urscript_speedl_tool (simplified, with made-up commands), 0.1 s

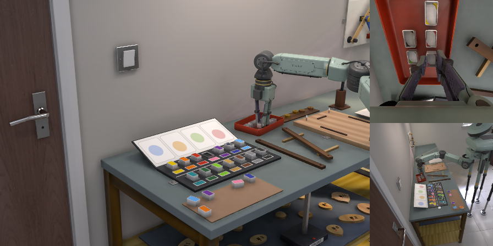R 305 654 1823, 1 100 0, 75 -1 -66, 21. Base. Camera 685, 0 34 94, 100 1 0

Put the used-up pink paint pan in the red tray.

speedl(in_tool([0.000, -0.001, 0.026, 0.00, 0.00, 0.00]), a=5)
rq_move(232)
set_base([0.000, 0.000, 0.00])
